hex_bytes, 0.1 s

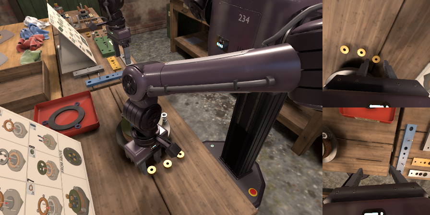R -176 365 729, 0 100 0, -60 1 80, 80. L -54 493 308, 0 100 0, -72 0 -69, 42. Base. Camera 537, -3 66 75, 100 5 0

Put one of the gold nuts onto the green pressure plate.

80080080080080080045780580485B8008008009D8800800800
